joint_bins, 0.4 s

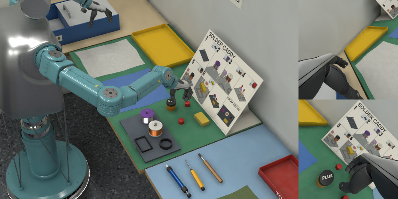R joints 81 70 -76 92 67 -53 28, 583 -424 82, -1 0 -100, 100 -1 -1, 37, tips 15 21 124, 21 73 125, 4 74 125. L joints 84 60 -70 132 53 -87 69, 479 224 150, 0 0 -100, -100 0 0, 96, tips 15 12 123, 21 -106 124, 4 -106 125. Torso joints 241. Base. Camera -249 -1717 1475, 34 66 -67, 88 -47 0

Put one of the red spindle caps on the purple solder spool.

126 88 129 81 123 133 119 105 128 128 128 128 128 128 128 128 128 128 128 128 128 128 128 128 255 128 128 128 128 128 128 128 128 128 128 128 128 128
